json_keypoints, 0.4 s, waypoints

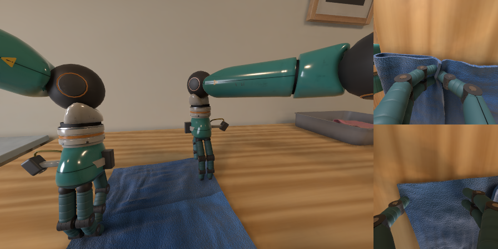R 543 -108 25, -10 -1 -100, -100 0 10, 96, tips 0 -57 145, 12 56 147, -12 56 147. L 393 125 24, -19 1 -98, 98 0 -19, 0, tips 0 11 146, 12 -5 146, -12 -6 148. Base. Head -9 17. Camera 200 -14 261, 94 -14 -30, -15 -99 0
{"right": {"points": [554.7, -106.9, 144.2, 600.7, -107.7, 19.0, 485.2, -108.1, 30.4], "thumb": [0.0, -57.2, 145.0], "index": [11.5, 56.1, 147.1], "middle": [-11.5, 55.6, 146.9]}, "left": {"points": [415.9, 124.5, 141.4, 402.8, 125.4, 21.7, 383.2, 125.5, 25.6], "thumb": [0.0, 10.7, 145.6], "index": [11.5, -5.1, 146.4], "middle": [-11.5, -6.1, 147.7]}, "base": [0.0, 0.0, 0.000], "head": [-0.148, 0.302]}

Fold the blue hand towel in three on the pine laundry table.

{"right": {"points": [555.0, -106.9, 144.0, 601.1, -107.7, 18.8, 485.2, -108.1, 30.3], "thumb": [0.0, -57.2, 145.8], "index": [11.5, 56.5, 147.0], "middle": [-11.5, 55.6, 146.8]}, "left": {"points": [416.7, 124.3, 147.2, 403.7, 125.3, 27.5, 384.0, 125.3, 31.3], "thumb": [0.0, 1.6, 141.5], "index": [11.5, 1.0, 143.7], "middle": [-11.5, 4.1, 143.4]}, "base": [-0.1, 0.0, 0.000], "head": [-0.147, 0.303]}
